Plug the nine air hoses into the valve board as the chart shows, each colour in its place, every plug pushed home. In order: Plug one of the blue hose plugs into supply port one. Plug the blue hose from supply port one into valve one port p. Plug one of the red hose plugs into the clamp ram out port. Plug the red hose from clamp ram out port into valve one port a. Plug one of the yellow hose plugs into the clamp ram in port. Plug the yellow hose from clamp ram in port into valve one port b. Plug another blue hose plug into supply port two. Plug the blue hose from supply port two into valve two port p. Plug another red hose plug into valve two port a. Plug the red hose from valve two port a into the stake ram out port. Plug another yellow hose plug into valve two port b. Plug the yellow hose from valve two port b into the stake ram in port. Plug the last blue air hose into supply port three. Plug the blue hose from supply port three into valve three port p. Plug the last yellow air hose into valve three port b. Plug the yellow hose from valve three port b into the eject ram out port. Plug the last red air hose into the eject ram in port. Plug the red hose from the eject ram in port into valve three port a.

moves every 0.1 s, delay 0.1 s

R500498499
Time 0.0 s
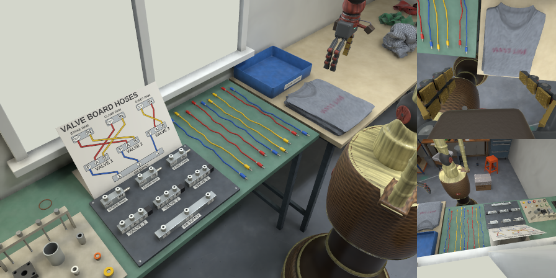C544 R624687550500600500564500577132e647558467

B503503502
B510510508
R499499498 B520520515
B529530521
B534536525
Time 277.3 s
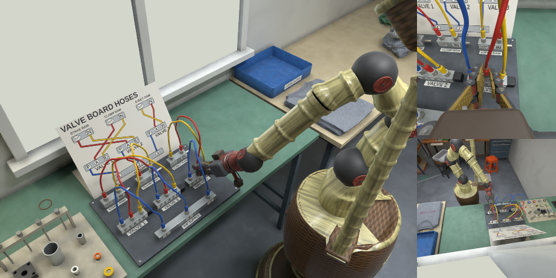C544 R489746462442567547563500578012e603626437

R502513501
R502512501
R503509501
hold
hold
R502503501
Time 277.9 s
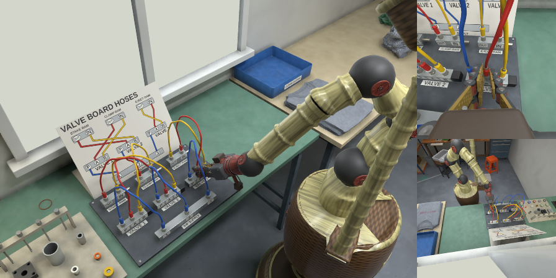C544 R489748462441565548563500578012e602628437

R501498501498500498514
R501496501499500498510
hold
hold
R501497501
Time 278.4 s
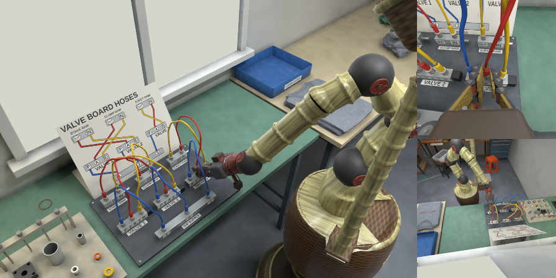C544 R489748462443567547563500577013e602627437

hold
R503497499
R511488494
R521477490
R532468493
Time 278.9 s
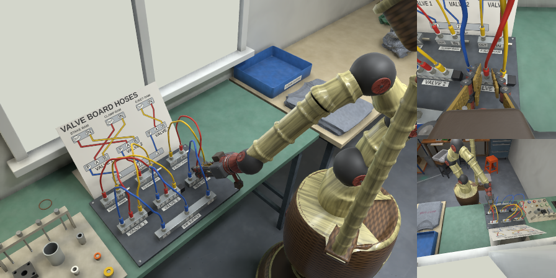C544 R489747462443567547563500578022e604626437

R539465500
R542465512
R542468520
R541470526
R540472528
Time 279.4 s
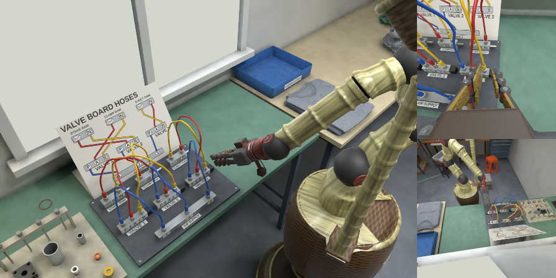C544 R509730463442567547563500578022e631620440

R538474530
R534477529
R528481525
R522486519
R513491512
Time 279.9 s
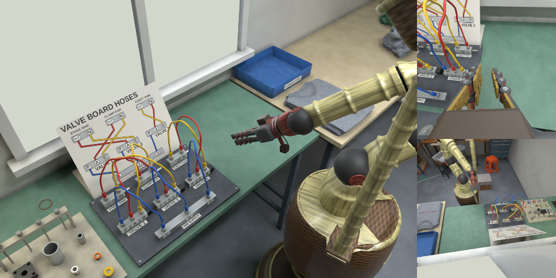C544 R527718477441567546562501578022e657620433

hold
hold
hold
hold
hold
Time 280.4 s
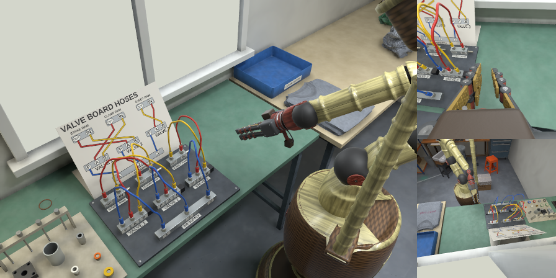C544 R530716480442567547563500578022e660620430

hold
hold
hold
hold
hold
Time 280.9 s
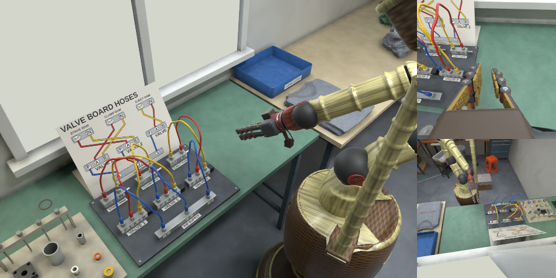C544 R530716480442567547563500578022e660620430

hold
hold
hold
hold
hold
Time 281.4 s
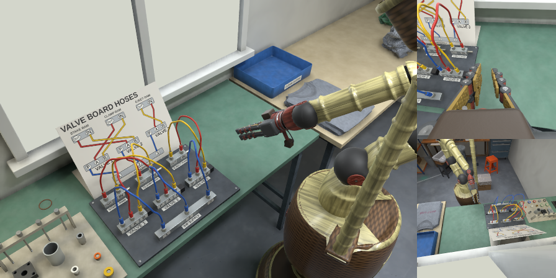C544 R530716480442567547563500578022e660620430

done
